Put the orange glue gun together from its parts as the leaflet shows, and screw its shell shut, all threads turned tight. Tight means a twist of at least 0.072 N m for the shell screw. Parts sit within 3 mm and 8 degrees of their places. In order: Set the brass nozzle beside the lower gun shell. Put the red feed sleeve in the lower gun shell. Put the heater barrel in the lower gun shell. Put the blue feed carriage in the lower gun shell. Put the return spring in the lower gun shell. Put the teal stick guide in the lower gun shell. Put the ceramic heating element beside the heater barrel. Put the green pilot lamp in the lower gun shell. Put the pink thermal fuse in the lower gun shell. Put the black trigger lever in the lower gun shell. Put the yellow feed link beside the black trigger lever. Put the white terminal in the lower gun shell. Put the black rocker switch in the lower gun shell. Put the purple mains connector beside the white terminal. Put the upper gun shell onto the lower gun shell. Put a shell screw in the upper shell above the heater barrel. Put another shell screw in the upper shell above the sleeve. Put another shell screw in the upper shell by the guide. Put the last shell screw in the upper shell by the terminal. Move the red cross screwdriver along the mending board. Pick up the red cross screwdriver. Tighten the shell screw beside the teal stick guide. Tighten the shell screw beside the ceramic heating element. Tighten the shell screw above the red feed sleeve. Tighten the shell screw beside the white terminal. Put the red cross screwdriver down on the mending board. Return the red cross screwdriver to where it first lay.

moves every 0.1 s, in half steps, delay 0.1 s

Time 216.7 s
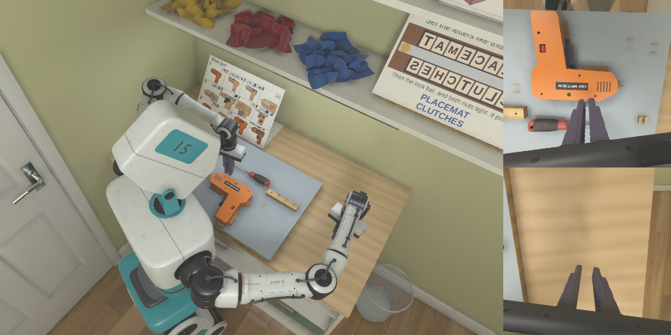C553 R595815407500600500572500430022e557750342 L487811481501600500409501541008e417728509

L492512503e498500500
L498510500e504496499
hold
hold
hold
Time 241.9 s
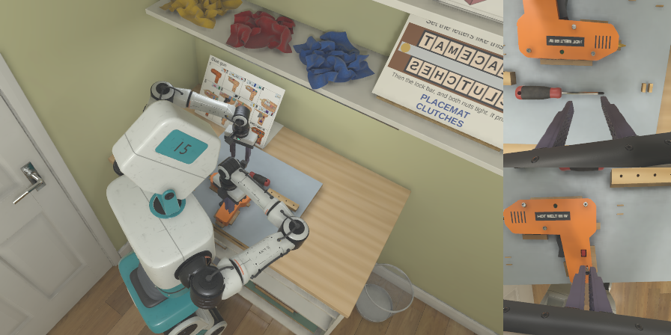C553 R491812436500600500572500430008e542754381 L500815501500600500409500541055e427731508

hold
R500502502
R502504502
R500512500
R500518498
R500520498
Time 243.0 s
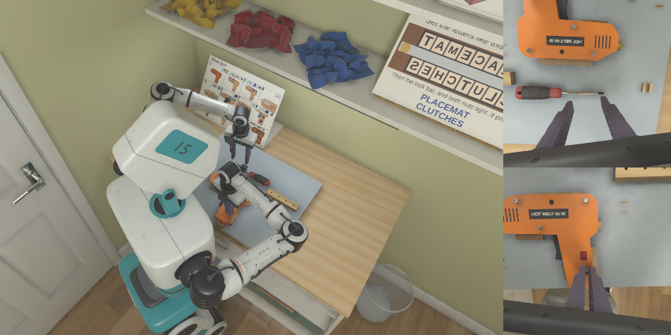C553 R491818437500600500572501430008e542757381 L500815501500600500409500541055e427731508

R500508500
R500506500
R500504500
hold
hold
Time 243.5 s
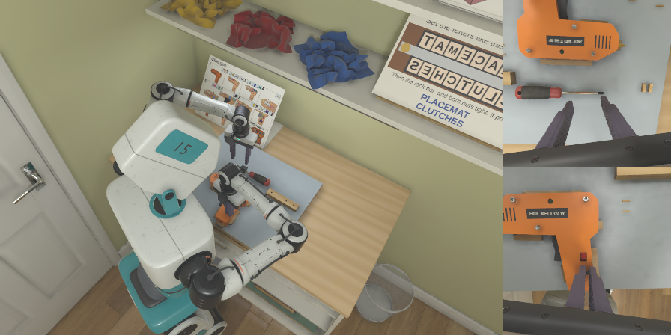C553 R491820436500600500572501430008e542758381 L500815501500600500409500541055e427731508

R500502500498502498509
hold
R500502500500500500500
hold
R500502500
hold
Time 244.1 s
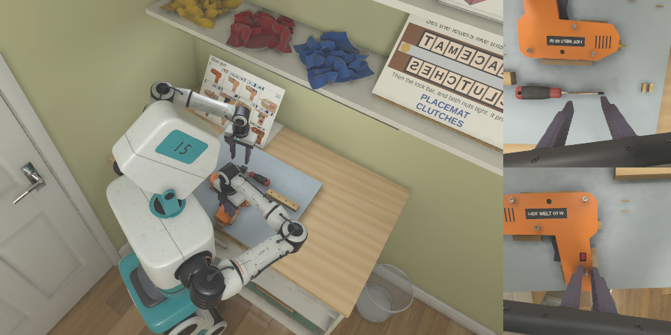C553 R491820436500600500571500430017e542758381 L500815501500600500409500541055e427731508

R500496500 L502500498500504500495
R500486500 L505500495500510500500
R502476496 L513500490500528500500
R507476491 L525500481500554500500
R523482475 L533500474500574500500
R543492449 L538500468500586500500
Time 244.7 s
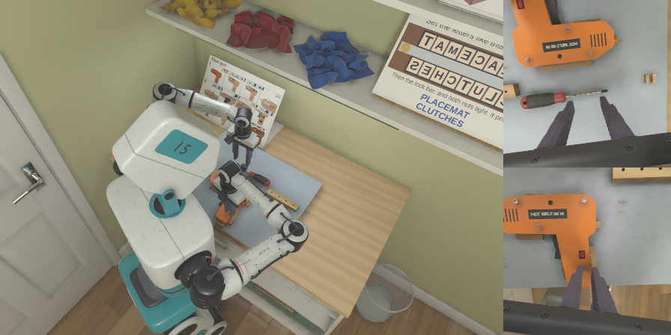C553 R492815435500600500571500430017e544756378 L504815498500600500425500566050e432732507

R559498429 L540500467500590500500e540500487
R569500416 L540500467500592500500e542502485
R574500410 L540500469500592500500e544504483
R576500409 L540500469500592500500e540506483
R576500409 L540500469498588500500e536504482
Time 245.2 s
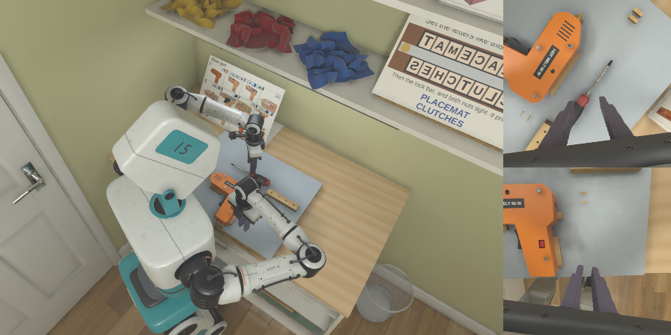C553 R510814414500600501571501430017e556756350 L515815489499600500501500600050e444733503

R576500409 L536500470498582500500
R576500409 L529500477500564498500
R574502408 L518502488500540498500
R574502408e479480374 L507502495500518500500
R576500409 L502502498500506500500
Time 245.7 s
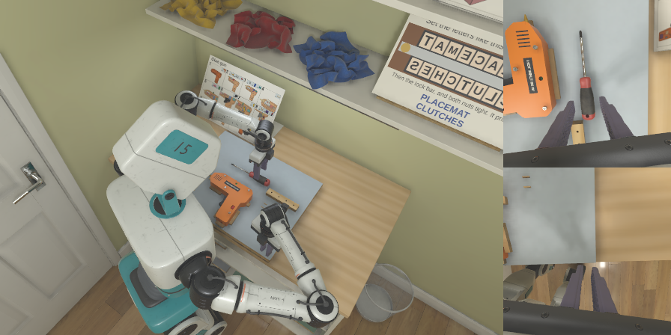C553 R530815389500600501571501430017e555753314 L522815484500600500556500583050e451734499

R576498409
R576500409
R576500411
R574500410
R571500414
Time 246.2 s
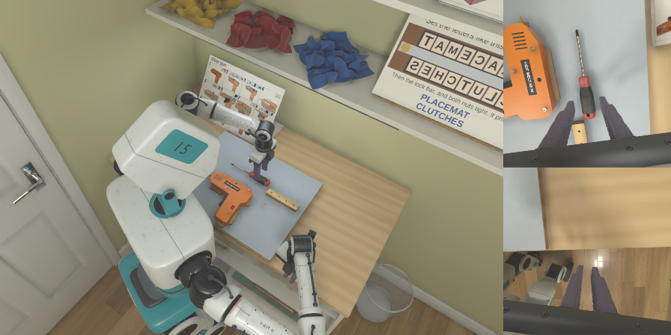C553 R550815364500600501571501430017e541748287 L523815483500600500557500582050e451734499

R564500423
R548500441
R529500465
R514500486
R505500495
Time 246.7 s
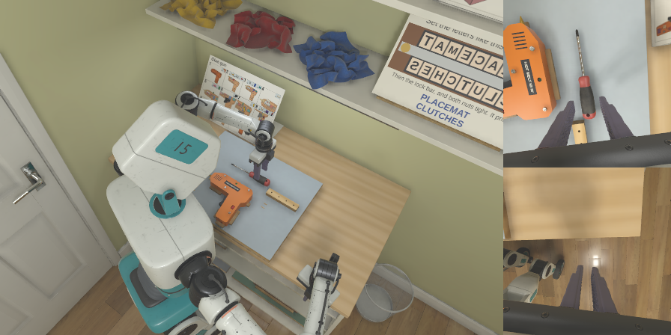C553 R563815348500600501571501430017e534746279 L523815483500600500556500583050e451734499

hold
hold
hold
L500510498500498500500
L502522496
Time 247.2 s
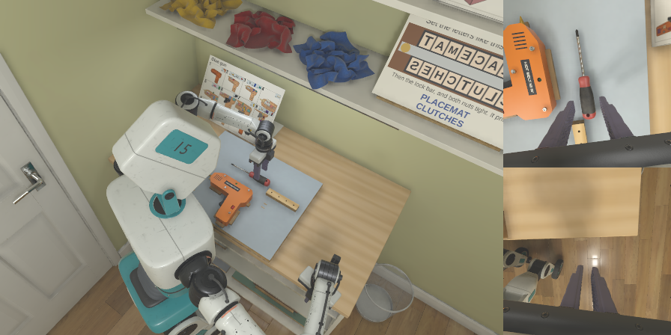C553 R563815348500600500571500430017e534746279 L523816483500600500556500583050e451735499

L500538498500498500500
L500548500
L500542500
L500528500
L500514500
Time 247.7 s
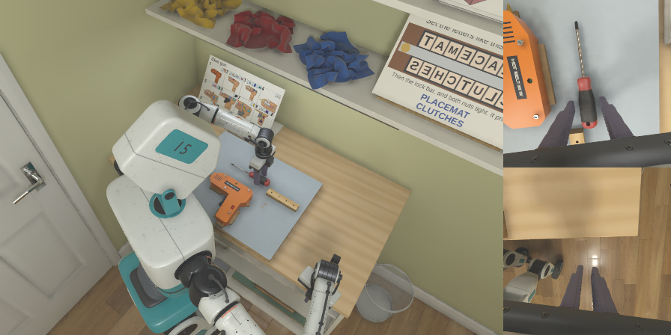C553 R563815348500600500571500430017e534746279 L523826483500600500555500583050e452740499

hold
hold
L500500500500500500472
hold
hold
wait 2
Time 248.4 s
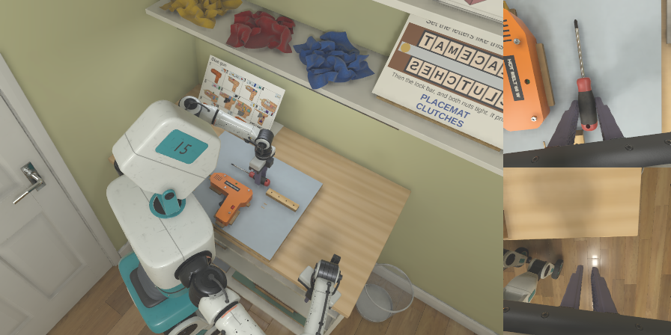C553 R563815348500600500571500430017e534746279 L523827483500600500555500583033e452740499

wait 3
L500488500
L500476500
L500458500
L500448498
L499452490500506500500
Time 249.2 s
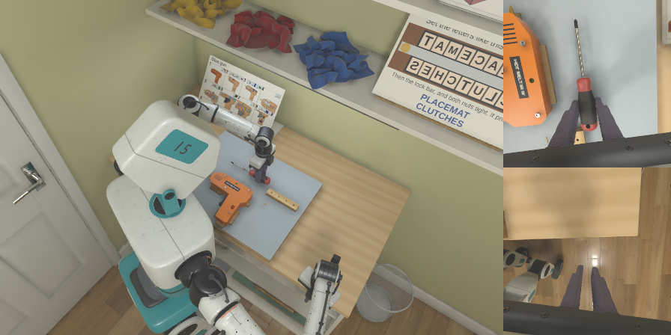C553 R563815348500600500571500430017e534746279 L523820483500600500555500583033e451736499

L499466476500516500500
L499482445500534502500
L499494415500554502500
L499498393500568500500
L499500381500574500500
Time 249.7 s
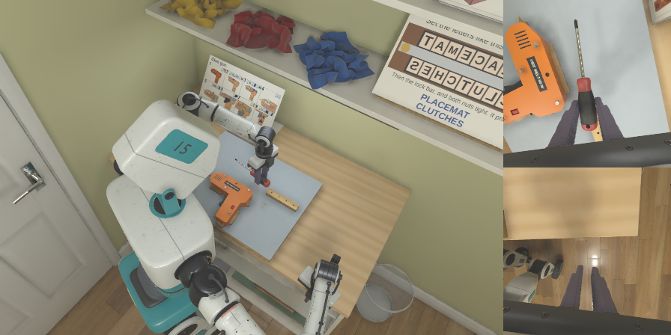C553 R563815348500600500571500430017e534746279 L522814469500600500578500562033e455734496

L497500379500576500500e547496464
L497500379498576500500e547496460
L497498379498574500500e550500454
L497500383500572502500e553502446
L497502397500564500500e547502447
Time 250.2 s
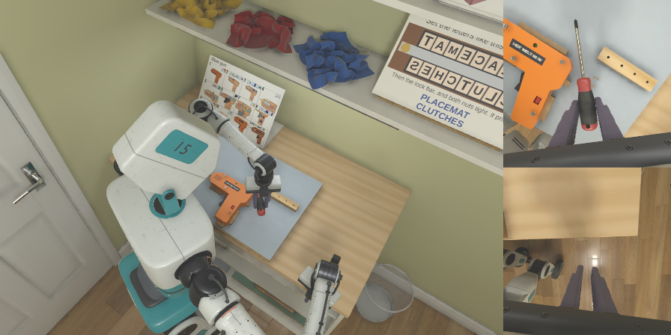C553 R563814348500600500571500430017e534746279 L521814436500600500600500495033e469733484

L498504417498552500500
L500518450498532500500
L501534478500514500500
L499544494500506500500
L500544498
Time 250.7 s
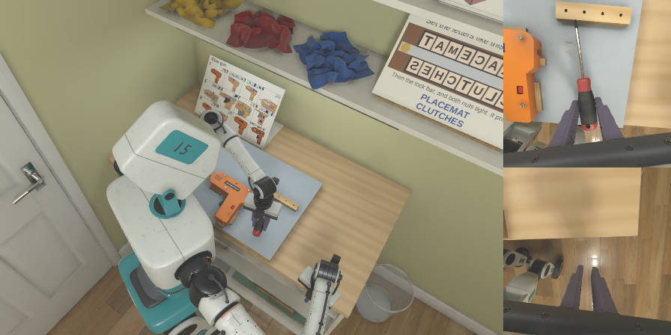C553 R563815348500600500571500430017e534746279 L521819420500600500593501462033e475737477

L500536500
L500526502
L500512500
hold
hold
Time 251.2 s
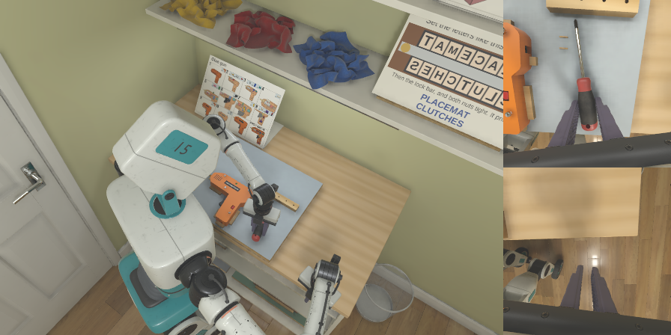C553 R563815348500600500571500430017e534746279 L521826420500600500592500462033e475741477

L500500500500500500517
hold
hold
hold
L500498500
L500488500
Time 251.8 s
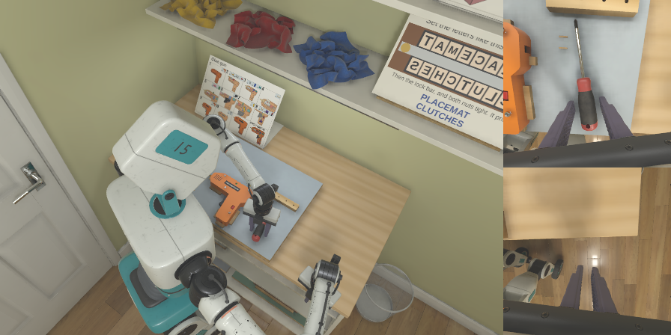C553 R563815348500600500571500430017e534746279 L521826420500600500592500462050e475741477

L500474500
L500456502
L499442506
L495452526
L488472547500500500505
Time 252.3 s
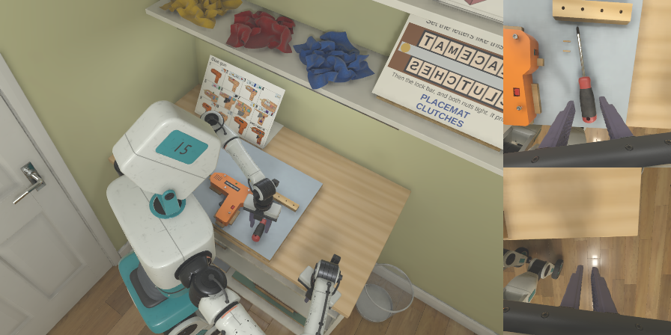C553 R563815348500600500571500430017e534746279 L521816421500600500592500462050e473735479

L480490580
L475498606
L473500620
L470500623e424496561
L470500623e423494553
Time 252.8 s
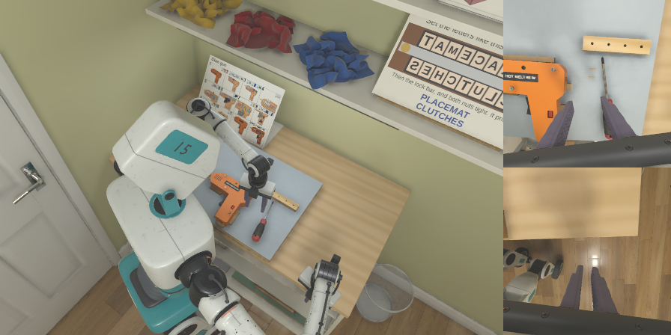C553 R563815348500600500571500430017e534746279 L515814447500600500592500462055e456734496

L470500623
L470502623
L470502623
L470500623
L473500622
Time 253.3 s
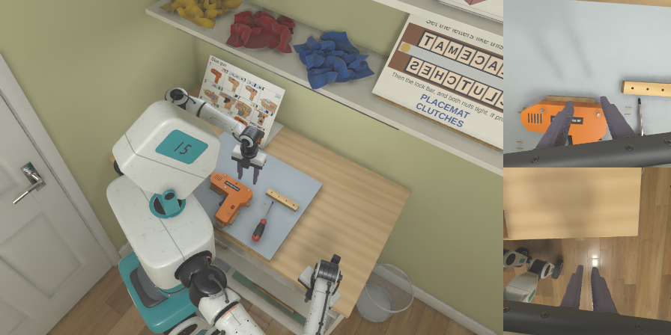C553 R563815348500600500571500430017e534746279 L507814481500600500592500462055e435736507

L474500614
L478500598e463502509
L484500566e481494504
L492498535e494496501
L498498514
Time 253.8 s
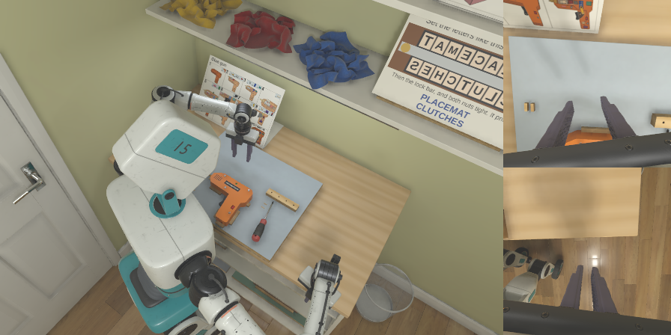C553 R563815348500600500571500430017e534746279 L501814506500600500592500462055e427736509

hold
hold
hold
B500500501
B499500508
B499500520
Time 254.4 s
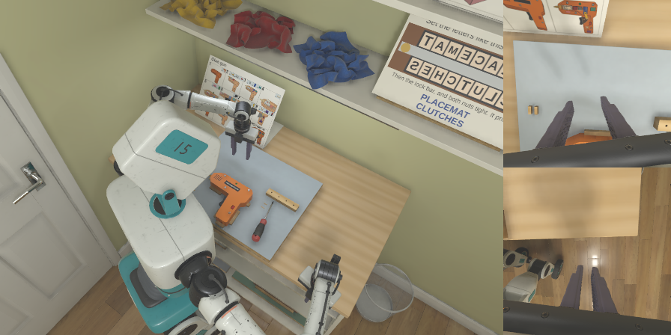C553 R563815348500600500571500430017e535746279 L501814507500600500592500462055e426736509

R500500502 L498500502 B498500535
B497500548
R500500502 L498502502 B496500559
R500498502 L498500500 B495500567
L498500500 B495499571
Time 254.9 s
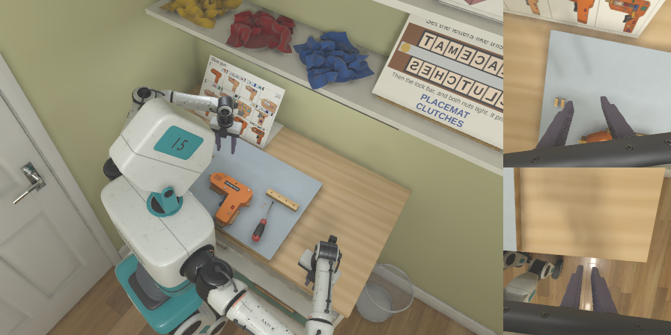C553 R565815369500600500582500443017e550746299 L477814515500600500598500478055e399736504

L498500500500498500500 B495499572
B496500571
B496500566
B496500557
B497500546
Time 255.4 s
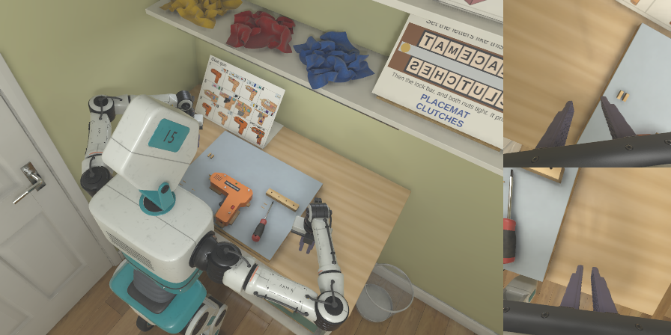C553 R561814402500600500594500466017e564746329 L437814520500600500600500505055e367736489

L502498498 B498500534
R500502498 L504500500 B499500520
hold
R502500496 L502500500500502500500
R502500498 L502500500
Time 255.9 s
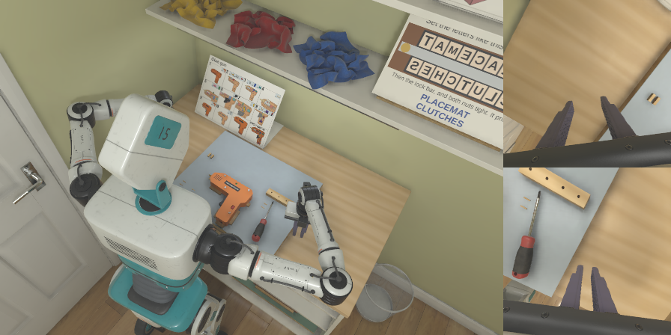C553 R557815412500600500597500475017e567746337 L425814519500600500599500513055e359736484

hold
hold
hold
R500500500500500500538
hold
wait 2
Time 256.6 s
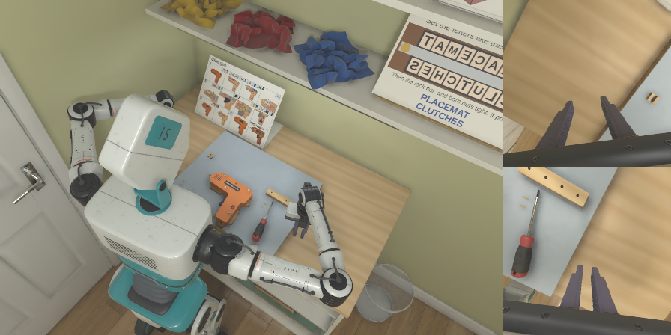C553 R558815412500600500597500475036e567746337 L425814519500600500599500513055e359736484

hold
hold
hold
R506498501500498500500
R518494502502494498500
R543484507506484497500
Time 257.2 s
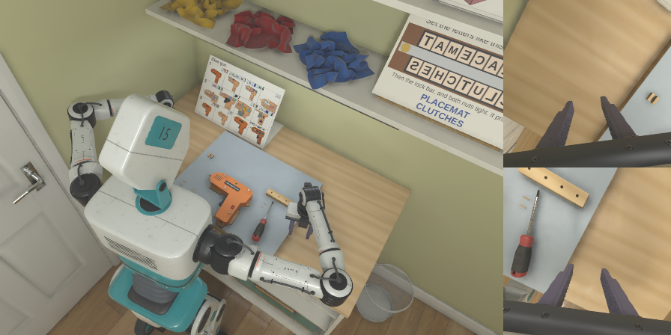C553 R559814412500600501597500477055e566746337 L425814519500600500599500513055e359736484

R571474515511472495500
R585472529517454490500
R589476543524436483500
R574486556528422473500
R550496565527414465500
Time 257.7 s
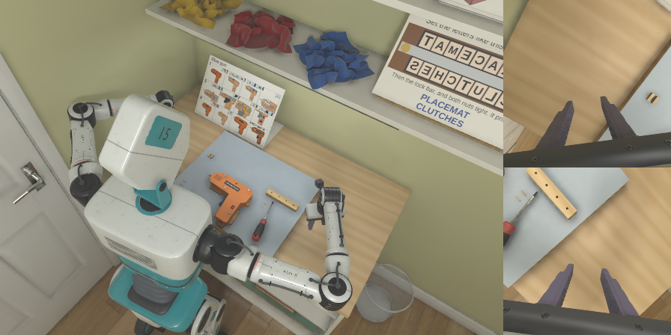C553 R580808421508598520596487524055e565744333 L425814519500600500599500513055e359736484

R524502567526412457500
R504508567526414451500
R486510563525418445500
R472510559523424442500
R462510550519434444500
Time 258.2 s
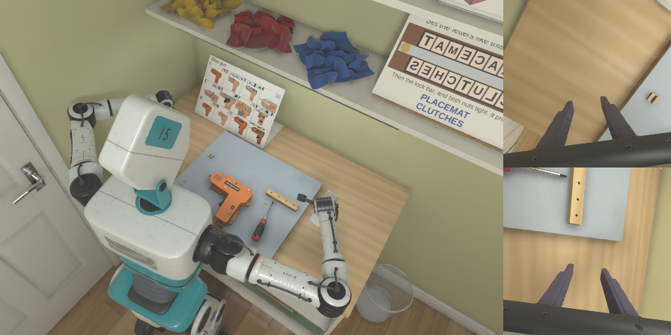C553 R581810438523582552538443573055e564744329 L425814519500600500599500513055e359736484

R455510539517444446500
R454508529514454451500
R457506523511462457500
R460504517509468459500
R460504513509474461500
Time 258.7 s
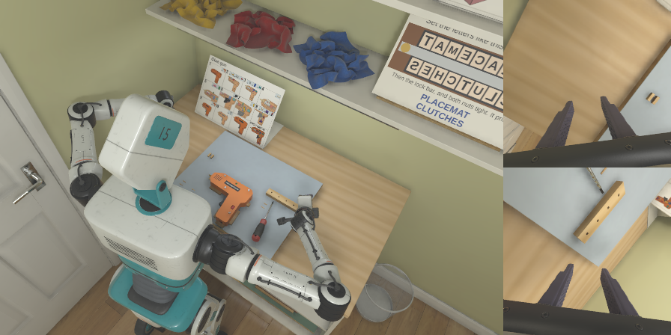C553 R570812446530563572478432570055e563744328 L425814519500600500599500513055e359736484

R461502509509476463500
R459502505509478463500
R454502500507478459500
R448502498507480457500
R442502493510480455500
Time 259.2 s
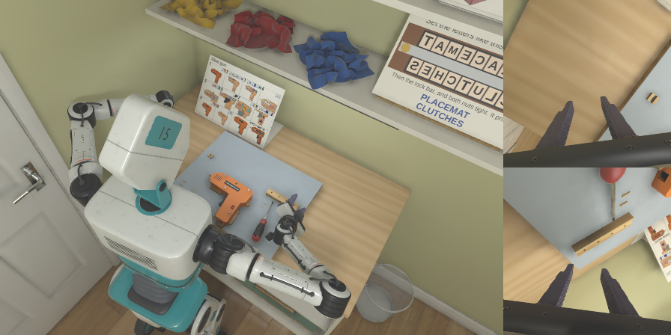C553 R558813447534546582440443557055e565748331 L425814519500600500599500513055e359736484

R437502486510480451500
R431504475508482449500
R424504464509486447500e505554541
R418504449511488447500
R413504437511490447500
